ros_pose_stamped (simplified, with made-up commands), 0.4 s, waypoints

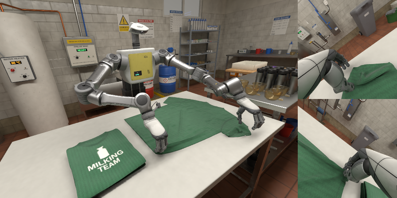R 739 -244 861, 0 0 -100, 100 2 0, 0, tips 19 50 132, 25 62 136, 6 59 135, -11 53 131. L 867 254 865, 5 0 -100, -100 -2 -5, 54, tips 13 -16 134, 24 -86 135, 6 -86 135, -11 -87 131. Base. Camera 1156 -512 1308, -82 44 -37, 50 86 -7
right_pose: {position: {x: 0.7389, y: -0.2438, z: 0.8612}, orientation: {x: 0.702, y: 0.712, z: 0.000, w: 0.002}}
right_gripper: {position: 0.0000}
right_thumb: {thumb_x: 0.0186, thumb_y: 0.0497, thumb_z: 0.1320}
right_index: {index_x: 0.0248, index_y: 0.0621, index_z: 0.1363}
right_middle: {middle_x: 0.0059, middle_y: 0.0587, middle_z: 0.1353}
right_ring: {ring_x: -0.0109, ring_y: 0.0529, ring_z: 0.1313}
left_pose: {position: {x: 0.8668, y: 0.2542, z: 0.8652}, orientation: {x: -0.712, y: 0.701, z: -0.017, w: 0.019}}
left_gripper: {position: 0.0541}
left_thumb: {thumb_x: 0.0128, thumb_y: -0.0156, thumb_z: 0.1343}
left_index: {index_x: 0.0245, index_y: -0.0860, index_z: 0.1350}
left_middle: {middle_x: 0.0063, middle_y: -0.0858, middle_z: 0.1352}
left_ring: {ring_x: -0.0113, ring_y: -0.0870, ring_z: 0.1311}
base: {forward: 0.0000, left: 0.0000, turn_left: 0.000}

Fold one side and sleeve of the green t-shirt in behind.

right_pose: {position: {x: 0.7389, y: -0.2437, z: 0.8612}, orientation: {x: 0.702, y: 0.712, z: -0.001, w: 0.002}}
right_thumb: {thumb_x: 0.0216, thumb_y: 0.0774, thumb_z: 0.1168}
right_index: {index_x: 0.0212, index_y: 0.0388, index_z: 0.1256}
right_middle: {middle_x: 0.0062, middle_y: 0.0479, middle_z: 0.1295}
right_ring: {ring_x: -0.0109, ring_y: 0.0533, ring_z: 0.1313}
left_pose: {position: {x: 0.8727, y: 0.2521, z: 0.8644}, orientation: {x: -0.712, y: 0.701, z: -0.017, w: 0.019}}
left_gripper: {position: 0.0421}
left_thumb: {thumb_x: 0.0142, thumb_y: -0.0228, thumb_z: 0.1343}
left_index: {index_x: 0.0245, index_y: -0.0820, index_z: 0.1350}
left_middle: {middle_x: 0.0063, middle_y: -0.0808, middle_z: 0.1352}
left_ring: {ring_x: -0.0113, ring_y: -0.0820, ring_z: 0.1311}
base: {forward: -0.0001, left: 0.0001, turn_left: 0.000}
